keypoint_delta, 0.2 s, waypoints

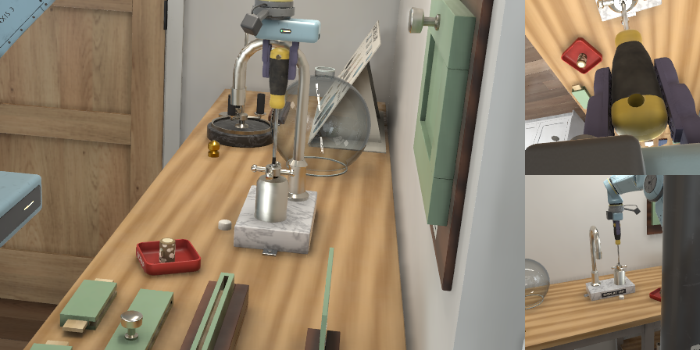R 30 275 1385, 1 100 -2, 98 -1 -17, 31. Base. Camera 1415, 2 32 95, 100 -6 0

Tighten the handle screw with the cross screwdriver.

R509506507530500504462500497
